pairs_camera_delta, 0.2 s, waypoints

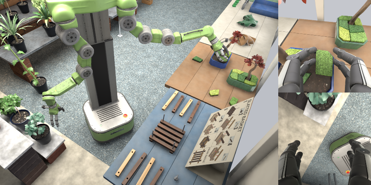R -642 200 1578, -3 68 73, 5 -73 68, 126, tips 18 -74 147, 18 74 147, -18 74 147, -18 -74 147. L 671 -277 1547, 64 70 31, -43 66 -61, 43, tips 18 29 147, 18 -29 147, -18 -31 147, -18 30 147. Base. Camera 1854, 2 -68 -73

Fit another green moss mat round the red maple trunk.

R: position x=+0 y=+0 z=+0 rotation rx=+0.0 ry=+0.0 rz=+0.0 thumb thumb_x=+0 thumb_y=+0 thumb_z=+0 index index_x=+0 index_y=+0 index_z=+0 middle middle_x=+0 middle_y=+0 middle_z=+0 ring ring_x=+0 ring_y=+0 ring_z=+0 | L: position x=+0 y=+7 z=+8 rotation rx=+0.1 ry=-0.1 rz=+0.1 grip=+1 thumb thumb_x=+0 thumb_y=-1 thumb_z=+0 index index_x=+0 index_y=+0 index_z=+0 middle middle_x=+0 middle_y=+18 middle_z=-4 ring ring_x=+0 ring_y=-16 ring_z=-5 | base forward=+0 left=+0 turn_left=+0.0
